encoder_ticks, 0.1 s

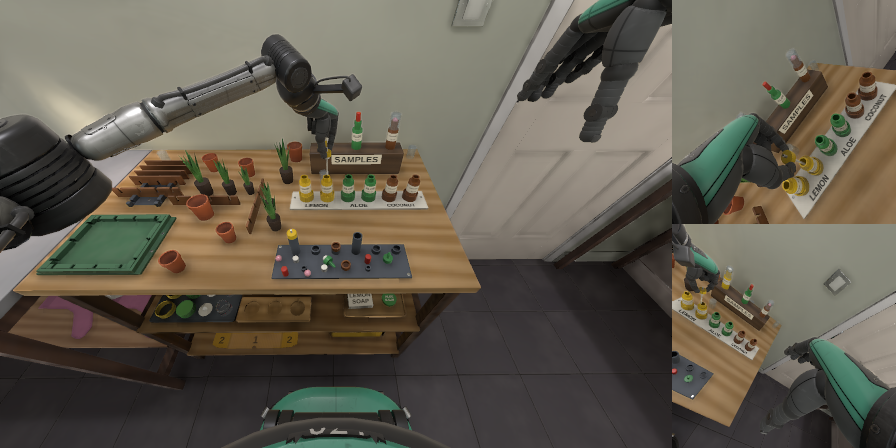R joints 89 70 -41 121 -98 103 -136, 426 -275 349, 0 -1 -100, 100 0 0, 96, tips 15 -12 123, 21 106 124, 4 106 125, -13 107 122, -28 104 102. L joints 94 25 -80 78 67 -67 33, 630 23 171, -2 0 -100, -93 37 1, 8, tips 15 -30 124, 15 -63 125, 7 -45 63, -10 -42 56, -22 -42 51. Torso joints 253. Base. Head 0 42. Camera 133 0 463, 66 0 -75, 0 -100 0
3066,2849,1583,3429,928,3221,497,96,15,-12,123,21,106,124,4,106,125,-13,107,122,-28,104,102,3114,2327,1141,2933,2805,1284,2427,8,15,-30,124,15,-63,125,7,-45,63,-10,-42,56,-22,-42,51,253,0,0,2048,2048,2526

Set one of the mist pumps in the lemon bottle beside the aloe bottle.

3066,2850,1584,3429,929,3221,497,96,15,-12,123,21,106,124,4,106,125,-13,107,122,-28,104,102,3107,2319,1142,2904,2802,1298,2409,0,15,-39,122,16,-55,124,7,-45,63,-10,-43,56,-21,-42,50,253,0,0,2048,2048,2526
